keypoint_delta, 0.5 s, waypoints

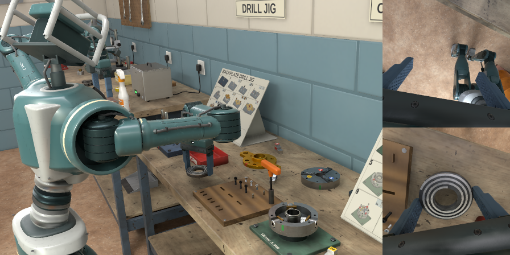R -16 574 1311, 1 100 0, -78 0 62, 88. L -351 316 1492, 0 100 0, 56 0 -83, 110. Base. Camera 628, -2 31 95, 100 7 0

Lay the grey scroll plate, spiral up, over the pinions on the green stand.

R584401367514499553489500450 L500500500 B500500500
